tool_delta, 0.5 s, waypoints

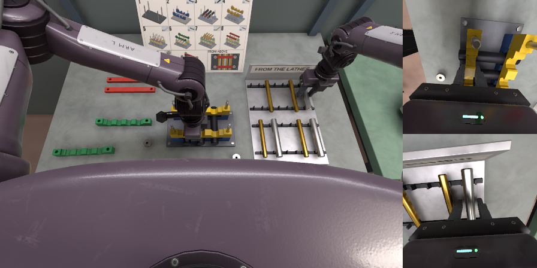R 424 650 439, 0 100 0, 100 0 1, 35. L -27 612 247, 0 100 0, -1 0 100, 22. Base. Head 0 68. Camera 670, 0 93 37, 100 0 0

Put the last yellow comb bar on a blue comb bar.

R500500500500500500465 L500500502500500500513 B500500500
